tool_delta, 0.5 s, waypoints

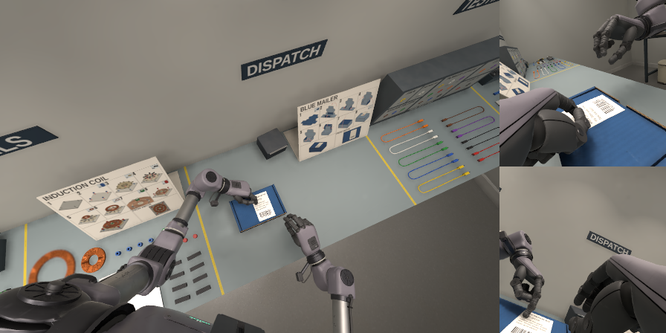R 145 772 69, -46 61 64, -12 -76 64, 15, tips 16 32 125, 22 62 125, 5 61 125, -11 40 66, -27 38 59. L -14 848 157, 24 91 -34, -96 18 -20, 0, tips 32 -78 95, 24 -86 126, 5 -40 64, -11 -37 58, -27 -36 55. Base. Camera 1786, 0 93 36, 100 0 0

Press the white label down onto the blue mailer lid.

R499499499500500500501t500499499i500499500m500500500r500500500l500500500 L511500506496499498500t500500500i502481498m500500500r500500500l500501500 B500500500
